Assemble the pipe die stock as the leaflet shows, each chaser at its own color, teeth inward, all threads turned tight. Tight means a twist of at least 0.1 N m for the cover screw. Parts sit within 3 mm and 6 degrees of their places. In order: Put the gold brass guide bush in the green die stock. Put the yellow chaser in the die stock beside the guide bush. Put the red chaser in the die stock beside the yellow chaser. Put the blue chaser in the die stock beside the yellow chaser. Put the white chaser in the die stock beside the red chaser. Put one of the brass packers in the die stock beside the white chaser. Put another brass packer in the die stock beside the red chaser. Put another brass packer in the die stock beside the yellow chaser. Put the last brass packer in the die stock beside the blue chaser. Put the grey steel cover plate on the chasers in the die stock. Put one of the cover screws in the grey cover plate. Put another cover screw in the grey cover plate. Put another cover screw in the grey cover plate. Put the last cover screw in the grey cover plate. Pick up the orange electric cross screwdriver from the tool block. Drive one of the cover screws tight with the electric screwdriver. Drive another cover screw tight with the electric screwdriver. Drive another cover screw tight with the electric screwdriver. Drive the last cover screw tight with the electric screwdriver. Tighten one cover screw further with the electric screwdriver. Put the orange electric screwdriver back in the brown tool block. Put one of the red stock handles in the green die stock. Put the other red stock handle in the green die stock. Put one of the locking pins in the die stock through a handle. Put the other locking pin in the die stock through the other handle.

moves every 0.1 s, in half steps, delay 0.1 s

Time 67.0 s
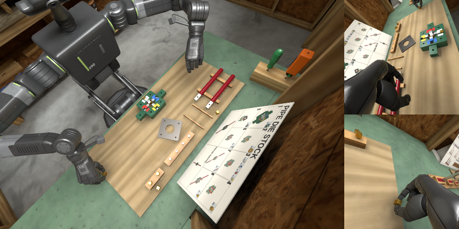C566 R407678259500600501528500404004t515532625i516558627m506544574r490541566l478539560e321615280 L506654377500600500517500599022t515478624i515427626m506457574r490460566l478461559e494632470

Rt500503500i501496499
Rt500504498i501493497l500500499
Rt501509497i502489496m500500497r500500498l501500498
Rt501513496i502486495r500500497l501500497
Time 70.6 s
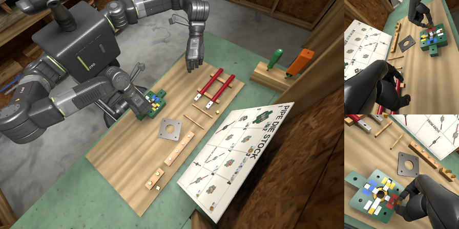C566 R449667332475594522571533438002t515533624i516555626m506545563r490542556l478542551e380598289 L506654377500600500517500599022t515478624i515427626m506457574r490460566l478461559e494631471

R499502502497500497500
R497506503495500493500
R499508504
R500506503
R500506503
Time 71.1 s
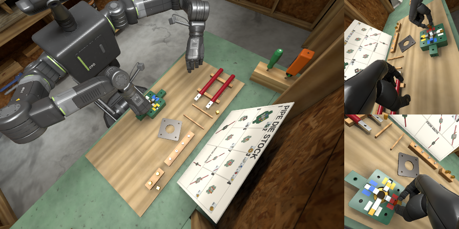C566 R449669332478596520572529437002t515533624i516555626m506545563r490542556l478542551e381598290 L506654377500600500517500599022t515478624i515427626m506457574r490460566l478461559e494631471

R499506502
R500504497
R502500494498500499500
R500496497489500488500
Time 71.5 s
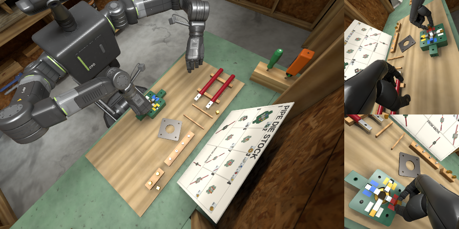C566 R450670332478596520572529437002t515533624i516555626m506545563r490542556l478542551e381599290 L506655377500600500517500599022t515478624i515427626m506457574r490460566l478461559e494631471

R493496505481500476500
R487496510475500468500
R487500510475500468500
R488504508480500477500
